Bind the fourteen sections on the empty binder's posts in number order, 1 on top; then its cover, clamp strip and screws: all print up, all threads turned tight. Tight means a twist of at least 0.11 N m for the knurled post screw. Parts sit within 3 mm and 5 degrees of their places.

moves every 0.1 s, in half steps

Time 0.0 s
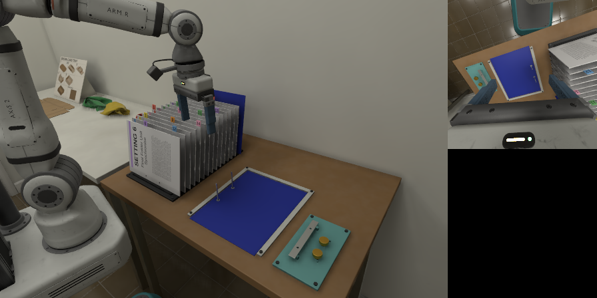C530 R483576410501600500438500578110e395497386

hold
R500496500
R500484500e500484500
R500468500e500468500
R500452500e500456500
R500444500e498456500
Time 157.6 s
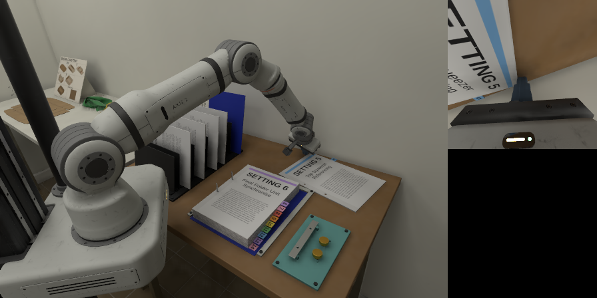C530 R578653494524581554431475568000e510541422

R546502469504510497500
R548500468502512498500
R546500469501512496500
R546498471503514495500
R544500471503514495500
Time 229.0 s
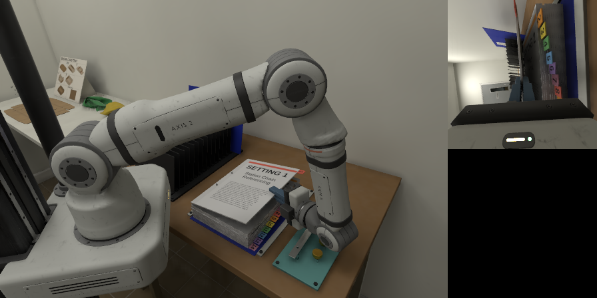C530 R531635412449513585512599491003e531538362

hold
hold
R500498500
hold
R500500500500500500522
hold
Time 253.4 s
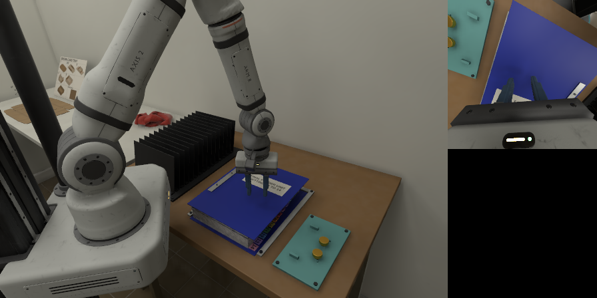C530 R522633406499600500401499512035e489488392

R573500412500448500500
R575502411500448500500
R573502412500448498500
R574508414500450498500
R572518416500450498500
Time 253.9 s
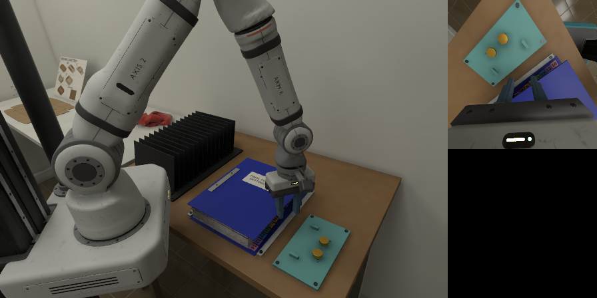C530 R540634384500600500405500469035e498491377

R569534421500448500500
R561546426500448500500
R549548438500454500500
R538542456500464498500
R522528474500476498500
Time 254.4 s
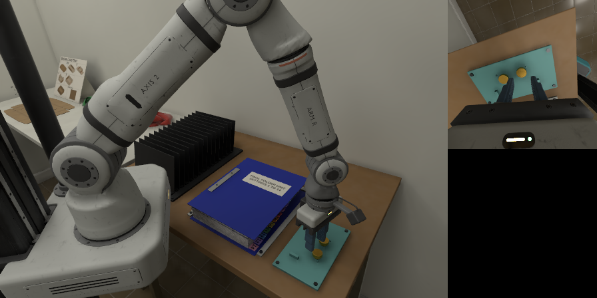C530 R553644368500600500423500436035e511502367

R510512488
hold
hold
hold
R500512500
R502526500
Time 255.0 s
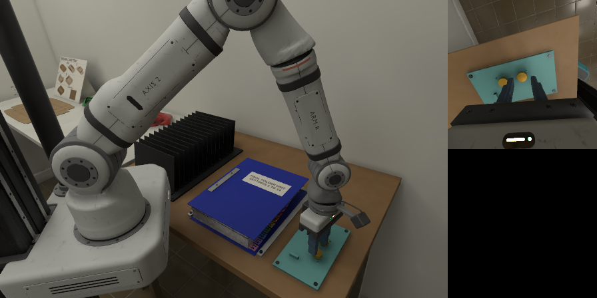C530 R553646367500600500425500434035e512504366

R502534500
R500530500
R498516500
hold
hold
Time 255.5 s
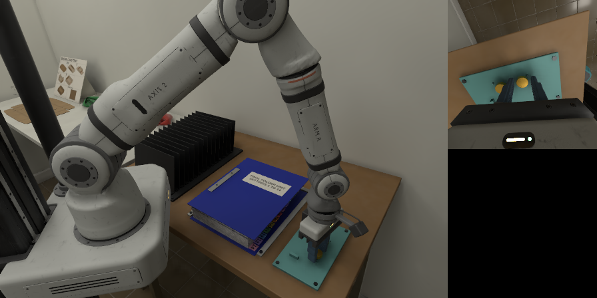C530 R554652367500600500425500434035e516508366

R500500500500500500465
hold
hold
hold
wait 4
R500476500
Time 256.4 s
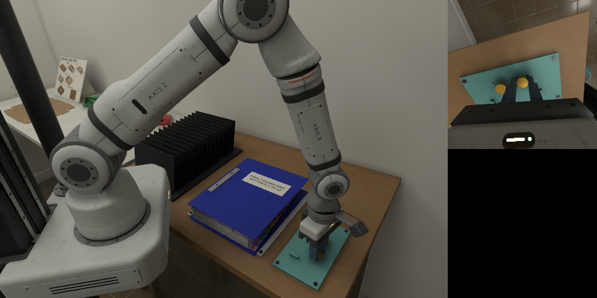C530 R554652367500600500425500434023e516508366

R498450502500498500500
R488422512500490500500
R470414527500478500500
R449424548500462500500
R431446565500452500500
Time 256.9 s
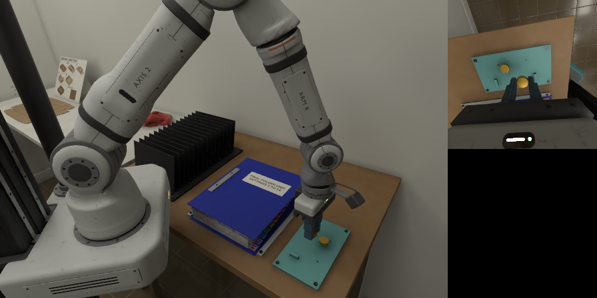C530 R548635372500600500435500424023e504495369

R421472575500446502500
R415488580500444502500
R413498580500444502500
R413500580502446500500
R415500580502446500500
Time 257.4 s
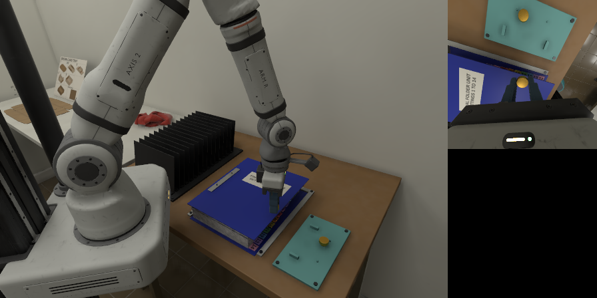C530 R528631392500600499477499403023e492487381

R415498580502446502500
R415498580500444502500
R415500580500444502500
R415500580500446500500
R415500580502446502500
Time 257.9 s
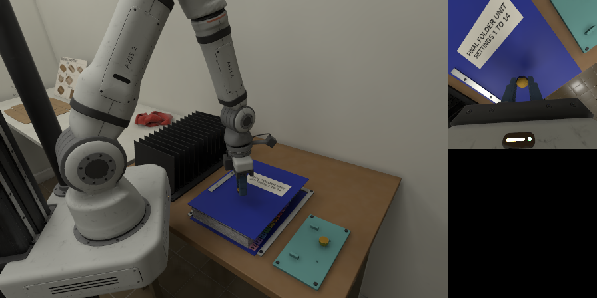C530 R507631412500600499525499403023e481485395

R417500580502446502500
R423500575502446502500
R438500560500456500500
R456498543500468500500
R477500524502484502500
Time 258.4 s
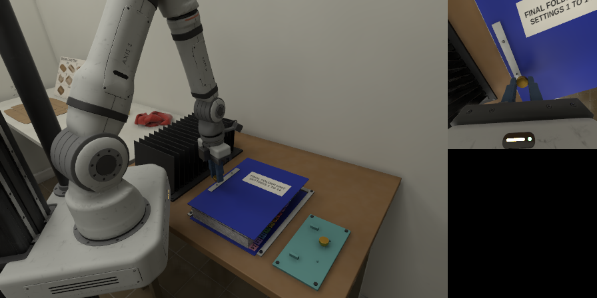C530 R489631429500600499561499421023e470484406

R491500509502494502500
hold
hold
R503512504
R505524505
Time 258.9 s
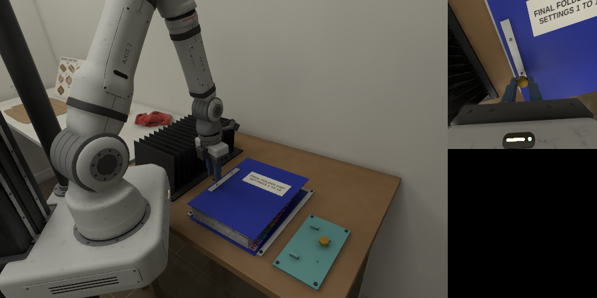C530 R488632430500600500563500422023e470485407

R503530506
R500524502
R500512500
R500506500
hold
hold
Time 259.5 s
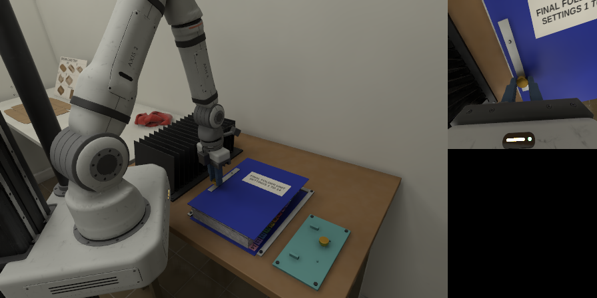C530 R489637431500600500563500422023e473488411

R500502500500544500500
R500502500500586500500
R500502500498612498500
R500502500498614498500
R500502500498616498500
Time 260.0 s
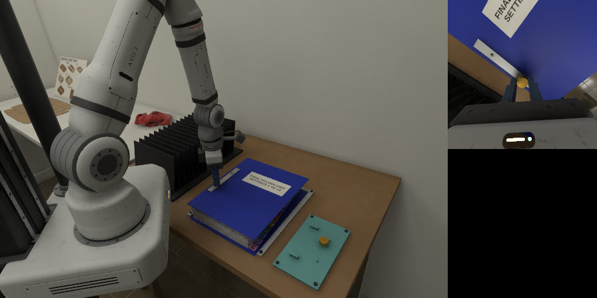C530 R489637431500600500503500400023e473488411

R500502500500616500500
R500502500500614500500
R500502500498614500500
R500502500498614498500
R500502500498616498500
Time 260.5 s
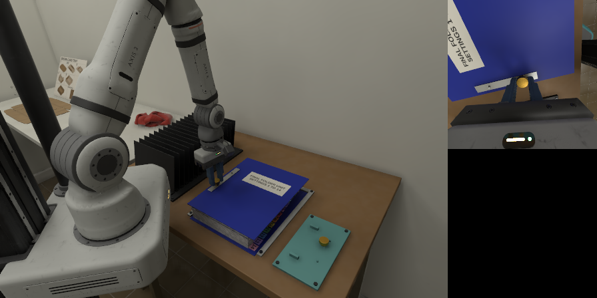C530 R489637431500600500419500442023e473489411

R500502500500616500500
R500502500500616500500
R500502500500614500500
R500502500498614498500
R500502500498616498500
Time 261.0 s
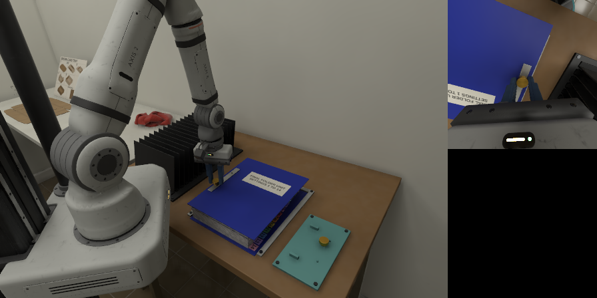C530 R489637431500600500406500535023e473489411

R500502500500616498500
R500502500500616498500
R500502500500614498500
R500500500500614500500
R500500500498616500500
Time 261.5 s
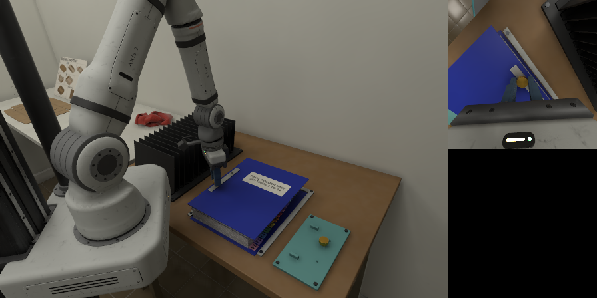C530 R489637431500600500477500597023e473489411

R500500500498616498500
R500500500498614498500
R500500500498612498500
R500500500500614500500
R500500500500614500500
